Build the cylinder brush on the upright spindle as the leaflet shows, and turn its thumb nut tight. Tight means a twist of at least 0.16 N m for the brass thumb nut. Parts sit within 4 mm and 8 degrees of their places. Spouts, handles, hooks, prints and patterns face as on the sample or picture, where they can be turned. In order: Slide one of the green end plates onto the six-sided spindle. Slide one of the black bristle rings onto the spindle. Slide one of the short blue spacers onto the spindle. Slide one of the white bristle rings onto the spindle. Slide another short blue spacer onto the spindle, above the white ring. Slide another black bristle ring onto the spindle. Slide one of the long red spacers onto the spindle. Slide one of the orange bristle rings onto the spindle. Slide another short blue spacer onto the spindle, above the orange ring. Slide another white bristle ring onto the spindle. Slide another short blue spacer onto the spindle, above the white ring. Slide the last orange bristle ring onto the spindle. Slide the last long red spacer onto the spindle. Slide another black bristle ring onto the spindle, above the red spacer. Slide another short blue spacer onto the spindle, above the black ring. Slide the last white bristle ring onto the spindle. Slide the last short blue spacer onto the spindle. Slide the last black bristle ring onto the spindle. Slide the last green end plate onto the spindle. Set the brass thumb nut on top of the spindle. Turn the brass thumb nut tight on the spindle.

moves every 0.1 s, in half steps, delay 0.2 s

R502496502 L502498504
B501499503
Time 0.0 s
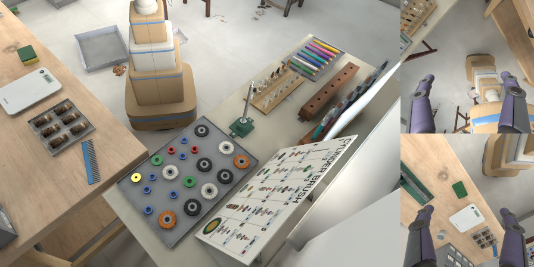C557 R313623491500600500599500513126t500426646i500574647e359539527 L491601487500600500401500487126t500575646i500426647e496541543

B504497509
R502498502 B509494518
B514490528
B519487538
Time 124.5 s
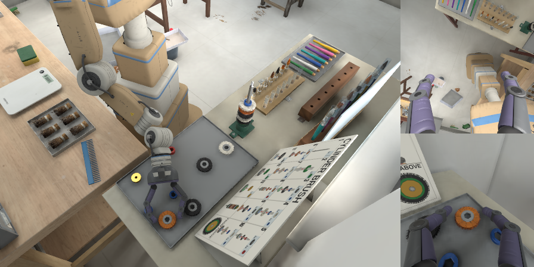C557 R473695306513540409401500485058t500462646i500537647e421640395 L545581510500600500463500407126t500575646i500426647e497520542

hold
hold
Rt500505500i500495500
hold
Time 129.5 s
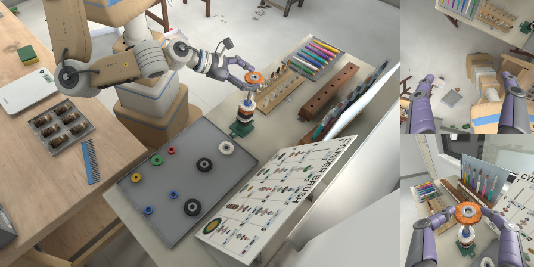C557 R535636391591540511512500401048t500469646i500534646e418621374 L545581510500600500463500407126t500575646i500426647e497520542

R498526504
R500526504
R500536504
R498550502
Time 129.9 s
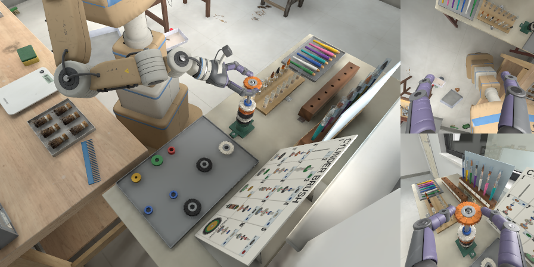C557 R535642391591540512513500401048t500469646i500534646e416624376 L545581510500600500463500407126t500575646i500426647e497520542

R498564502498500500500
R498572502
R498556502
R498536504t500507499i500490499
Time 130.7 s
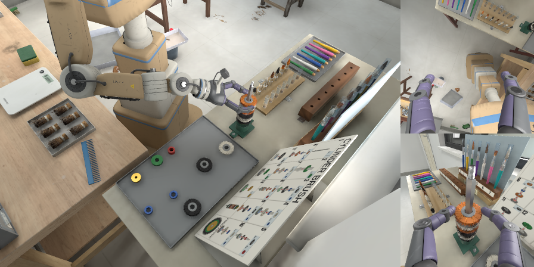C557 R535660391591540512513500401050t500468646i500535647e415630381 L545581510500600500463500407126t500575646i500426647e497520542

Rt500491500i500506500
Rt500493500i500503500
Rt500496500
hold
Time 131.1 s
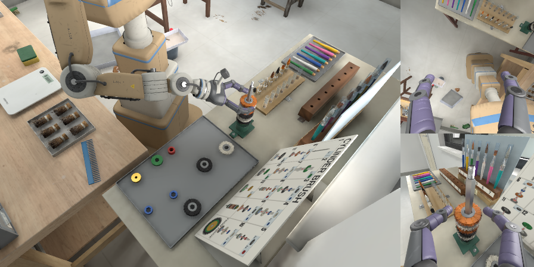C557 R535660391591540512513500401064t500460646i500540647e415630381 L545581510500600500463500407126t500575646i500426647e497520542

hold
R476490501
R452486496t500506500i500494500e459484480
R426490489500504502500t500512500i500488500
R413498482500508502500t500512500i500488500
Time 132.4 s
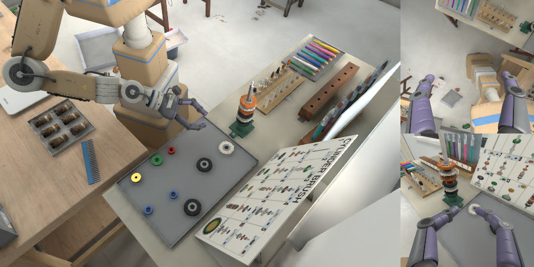C557 R495672375588546487486500401032t500475646i500523646e379623381 L545581510500600500463500407126t500575646i500426647e497520542

R420560464500524504500
R423560466500524504500
R435548473500520504500
R451534482500514504500
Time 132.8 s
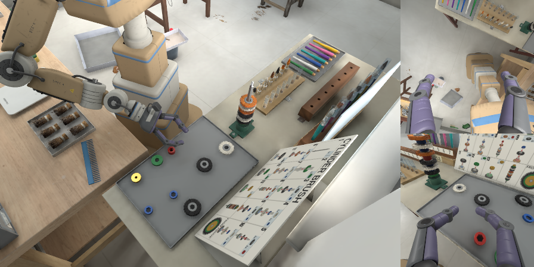C557 R478685367583548473469500405032t500476646i500524646e371623387 L545581510500600500463500407126t500575646i500426647e497520542

R474518491500508502500
hold
hold
hold
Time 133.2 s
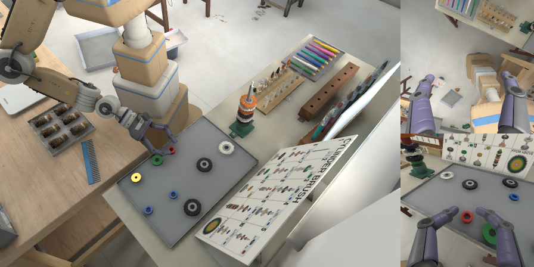C557 R471690364581550468463500407032t500476646i500524646e368624390 L545581510500600500463500407126t500575646i500426647e497520542

hold
hold
R498510504
R496522504
R498524502
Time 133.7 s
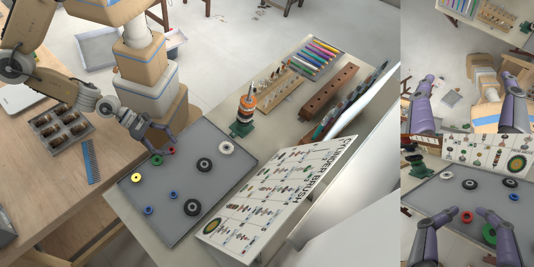C557 R471691364581550468463500407032t500476646i500524646e368624390 L545581510500600500463500407126t500575646i500426647e497520542

R498518502
R500510502
hold
hold
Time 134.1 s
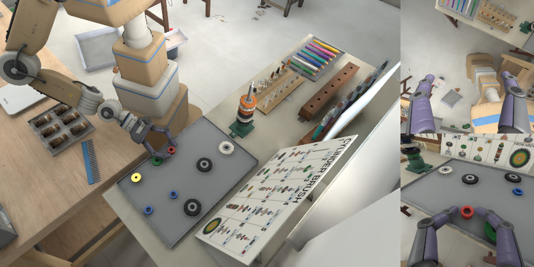C557 R471696364581550468463500407032t500476646i500524646e370627392 L545581510500600500463500407126t500575646i500426647e497520542

Rt500505500i500496500
hold
Rt500505500i500495500
Rt500505500i500495500
Rt500501500i500499500
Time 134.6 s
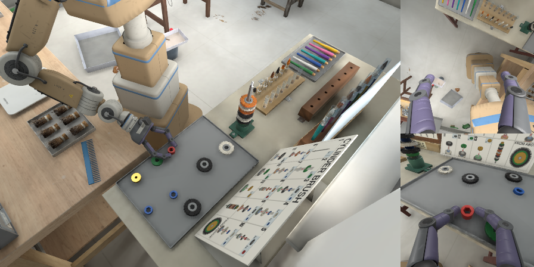C557 R471696364581550468463500407025t500480646i500521646e370627392 L545581510500600500463500407126t500575646i500426647e497520542

Rt500503499i500495498
Rt500506497i500489496
Rt500508496i500487495
Rt500508497i500488496
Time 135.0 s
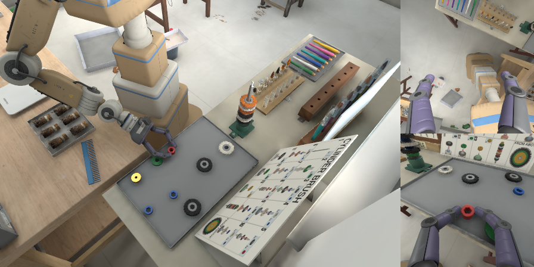C557 R471696364581550468463500407022t500481646i500520646e370627392 L545581510500600500463500407126t500575646i500426647e497520542

Ri500488496
Rt500508498
hold
hold
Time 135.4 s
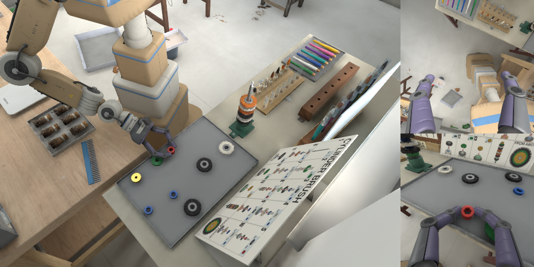C557 R471696364581550468463500407021t500482645i500519646e370627392 L545581510500600500463500407126t500575646i500426647e497520542

hold
hold
R498498502
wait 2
R498490502
R498482502
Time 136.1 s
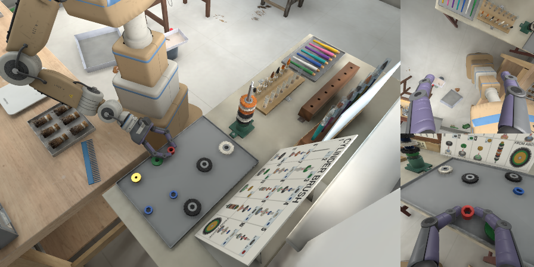C557 R471696364581550468463500407020t500482646i500519646e370627392 L545581510500600500463500407126t500575646i500426647e497520542

R500464502
R508448502
R530436505e505476470
R558430509500498500500e524488467
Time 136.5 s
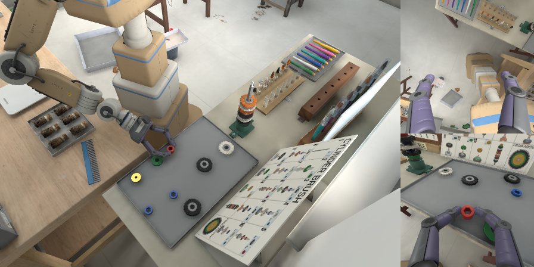C557 R471692364580550468463500407020t500482646i500519646e368624390 L545581510500600500463500407126t500575646i500426647e497520542

R576430509500496500500
R586430510
R586432510500496500500
R586432512
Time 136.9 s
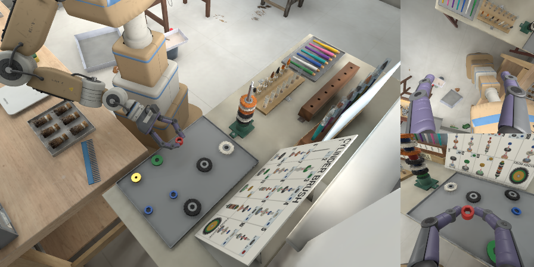C557 R484678365581550469464500407020t500482646i500519646e375623384 L545581510500600500463500407126t500575646i500426647e497520541

R583430514500496498500
R581428516500496498500
R577424520500494500500
R573420525
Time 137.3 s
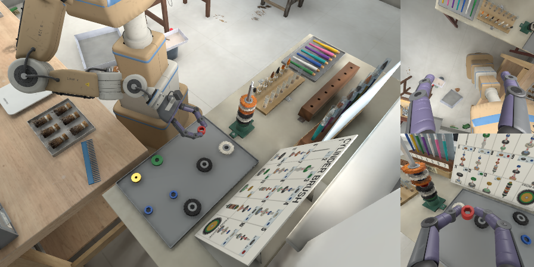C557 R502665367582550471466500406020t500482646i500519646e388627380 L545581510500600500463500407126t500575646i500426647e497520542

R565418529502496500500e583492480
R558414535502496500500e587492484
R550414540500494500500e592506504
R548416550500494500500e607524531
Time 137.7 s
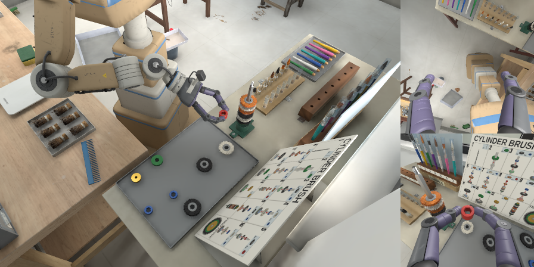C557 R517649372582550473469500405020t500482646i500519646e405626377 L545581510500600500463500407126t500575646i500426647e497520542

R549436558500494500500e611534557
R553460563e603536573
R551484560500496502500e575532572
R542498550e545524558
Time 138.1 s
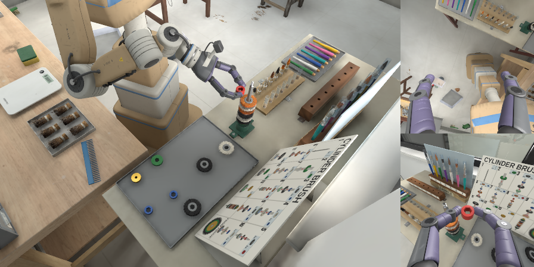C557 R528634382584549476472500404020t500482646i500519646e426633387 L545581510500600500463500407126t500575646i500426647e497520542

R521502529e519514531
hold
hold
hold
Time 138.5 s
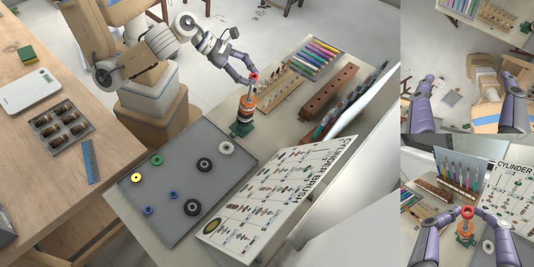C557 R535634391583550477473500404020t500482646i500519646e432636395 L545581510500600500463500407126t500575646i500426647e497520542

R500506504
R502514504
R500520504
R498522502
